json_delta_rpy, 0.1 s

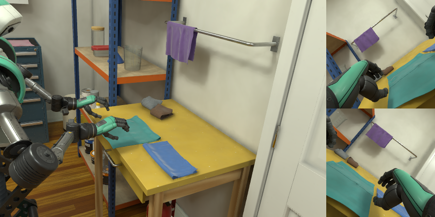R 485 -133 929, 71 11 -69, 69 10 72, 38, tips 15 20 124, 21 73 125, 4 73 125, -13 74 122, -27 76 109. L 486 101 929, 72 -9 -68, -68 9 -73, 39, tips 15 -20 124, 21 -74 126, 4 -74 125, -12 -74 122, -28 -76 109. Base. Camera 75 -1188 1515, 47 80 -38, 88 -48 7

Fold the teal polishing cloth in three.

{"right": {"position": {"x": -12.1, "y": 0.1, "z": -2.9}, "rotation": {"roll": 0.1, "pitch": -2.8, "yaw": 0.0}}, "left": {"position": {"x": -11.5, "y": 0.9, "z": -2.8}, "rotation": {"roll": -0.3, "pitch": -2.4, "yaw": -0.1}, "grip": 0.41}}
